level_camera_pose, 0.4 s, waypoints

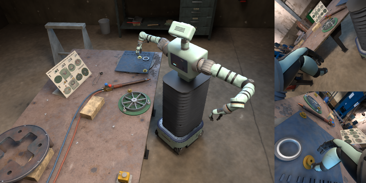R -62 1280 2065, 0 100 0, -58 0 -82, 41, tips 13 13 104, 20 66 106, 6 66 105. L 452 1119 927, 0 100 0, 98 0 -19, 19, tips 13 -24 104, 18 -56 106, 3 -55 105. Base. Camera 1361, -4 67 74, 100 7 0
R484820766500600500442500418041t500500500i500500500m500500500 L613780482500600500598500481019t500500500i500500500m500500500 B500500500

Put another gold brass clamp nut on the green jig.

R485829766501600500442500418041 Lt500501500
